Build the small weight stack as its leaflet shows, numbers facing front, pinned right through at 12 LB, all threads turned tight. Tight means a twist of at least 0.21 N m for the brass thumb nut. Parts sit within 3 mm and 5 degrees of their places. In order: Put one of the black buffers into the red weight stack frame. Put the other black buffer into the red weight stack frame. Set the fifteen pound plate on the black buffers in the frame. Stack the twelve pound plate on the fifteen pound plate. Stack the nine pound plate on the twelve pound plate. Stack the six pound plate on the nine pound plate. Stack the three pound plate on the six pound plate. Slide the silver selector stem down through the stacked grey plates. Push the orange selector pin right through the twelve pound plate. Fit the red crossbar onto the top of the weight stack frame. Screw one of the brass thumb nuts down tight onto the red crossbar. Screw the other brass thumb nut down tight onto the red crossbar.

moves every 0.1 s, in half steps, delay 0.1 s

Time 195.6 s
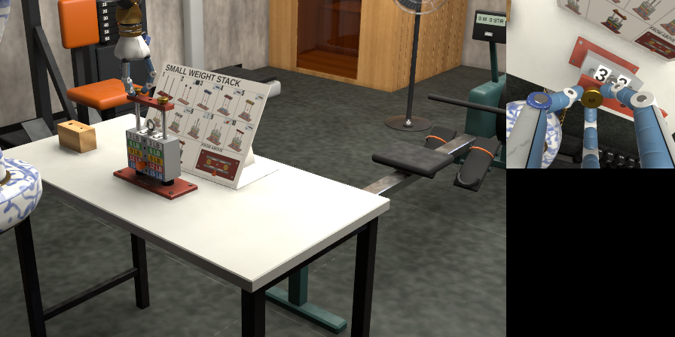C523 R421628697501600502551501414024t500481647i519511646m484509646e359546646

R500498502500616500500t501518492e499502506
R500498502500616500500t501518492
R500498502498608500500t501518492i478487488
R500498502498566498500t501518491i479487488
R500498500500524498500t501518491
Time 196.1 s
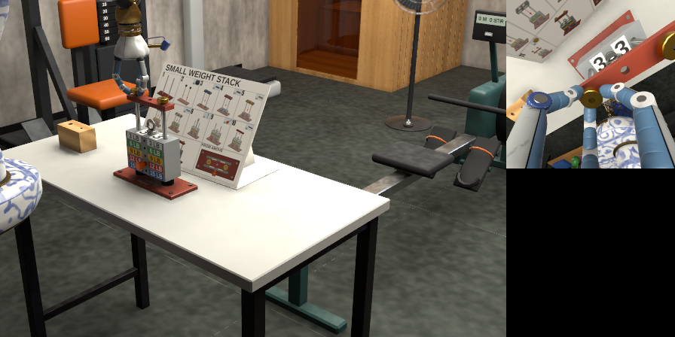C523 R421628697502600500453501412024t500481647i519511646m484508646e358546648

R500498500500504500500t501518491m517489490
Rt501518491
Rt501518491
Rt501513494i484489491m513491493
Rt500505498i494496498m504497498
Rt500499500i501500500m499500500
Rt500499500i501501500m499501500
R500500498500492500500t500498500i501501500m499501500
